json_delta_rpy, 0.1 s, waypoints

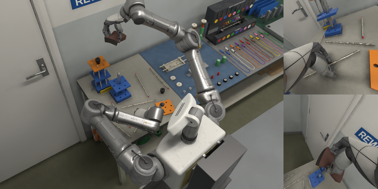R 645 -43 508, -7 13 -99, 88 47 0, 36, tips 13 20 135, 25 73 136, 7 71 136, -11 74 132. L 431 -67 1, 8 -19 -98, -93 -37 0, 4, tips 17 -35 121, 19 -65 122, 7 -47 78, -11 -43 70. Base. Camera -240 538 1362, 47 -42 -78, -65 -76 1

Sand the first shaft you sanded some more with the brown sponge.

{"right": {"position": {"x": 0.3, "y": 0.5, "z": 0.1}, "grip": 0.20, "thumb": {"thumb_x": 1.3, "thumb_y": 8.7, "thumb_z": -0.4}, "index": {"index_x": -0.3, "index_y": -3.2, "index_z": -1.0}, "middle": {"middle_x": -0.1, "middle_y": -3.5, "middle_z": -1.2}, "ring": {"ring_x": 0.1, "ring_y": -3.2, "ring_z": -1.0}}, "left": {"position": {"x": -0.2, "y": -0.4, "z": -2.8}, "rotation": {"roll": 0.0, "pitch": 0.0, "yaw": -0.5}, "grip": 0.00, "thumb": {"thumb_x": 2.7, "thumb_y": -25.7, "thumb_z": -10.0}, "index": {"index_x": 4.7, "index_y": 23.9, "index_z": -12.2}, "middle": {"middle_x": 0.0, "middle_y": 0.0, "middle_z": -4.6}, "ring": {"ring_x": 0.0, "ring_y": 0.0, "ring_z": -4.3}}, "base": {"forward": -0.1, "left": -0.4, "turn_left": 0.0}}
